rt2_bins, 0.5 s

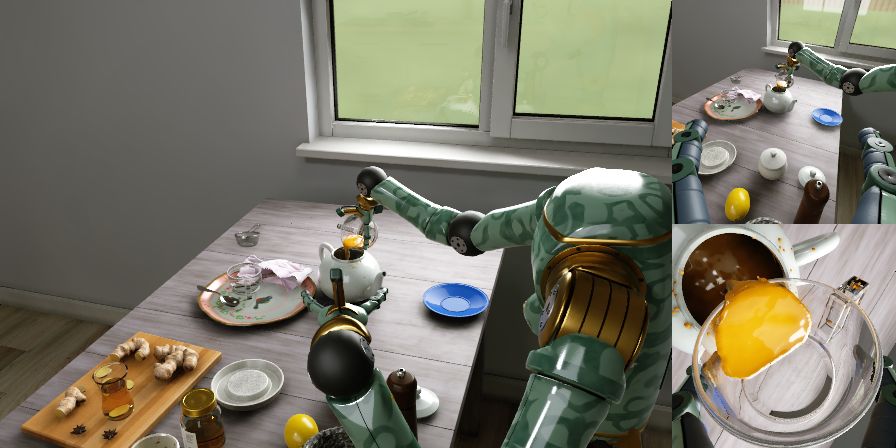R 522 -458 157, 31 -36 -88, 54 -70 47, 75, tips 0 -42 97, 0 44 96. L 333 158 375, 32 -94 -13, -95 -32 2, 83, tips 0 50 96, 0 -49 97. Camera 88 799 786, 33 -85 -41, -94 -35 -5

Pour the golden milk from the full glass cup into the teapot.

0 134 132 131 84 160 154 71 128 128 128 128 128 128 128 128 128 128 128 128 0 128 128 128 128 128 128
